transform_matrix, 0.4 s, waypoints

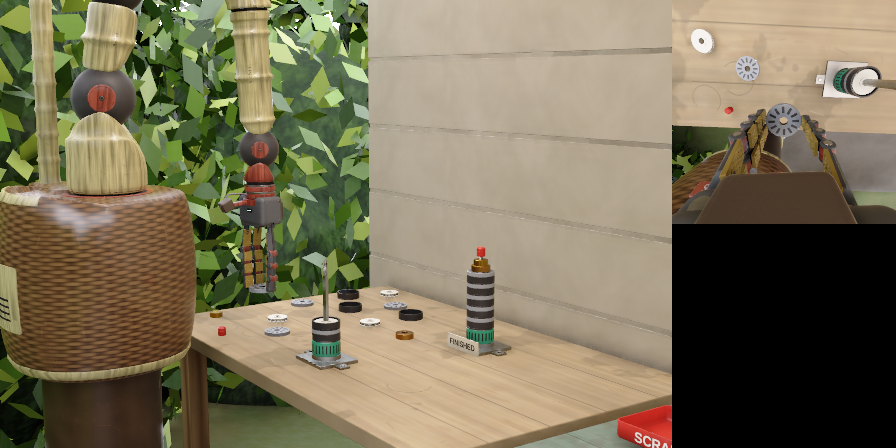R 317 -121 151, 0 0 -100, 6 -100 0, 56. Base. Camera -653 -1913 581, 54 83 -15, 84 -54 -1
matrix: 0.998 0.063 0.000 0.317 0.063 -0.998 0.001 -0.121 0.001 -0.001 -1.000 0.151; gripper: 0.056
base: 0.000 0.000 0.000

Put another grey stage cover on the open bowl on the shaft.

matrix: 0.998 0.061 -0.003 0.360 0.061 -0.998 -0.001 -0.227 -0.003 0.001 -1.000 0.241; gripper: 0.051
